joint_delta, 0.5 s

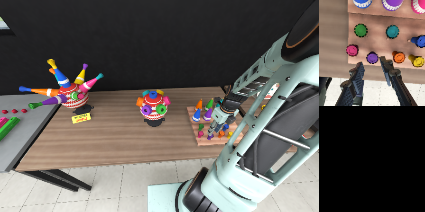R joints 46 18 15 126 -7 36 -46, 345 -206 86, 0 0 -100, 34 -94 0, 40. Torso joints 341. Base. Camera 1 129 661, 70 -5 -71, -7 -100 0

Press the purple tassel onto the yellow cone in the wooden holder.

R499508499505495488497500 B500500500
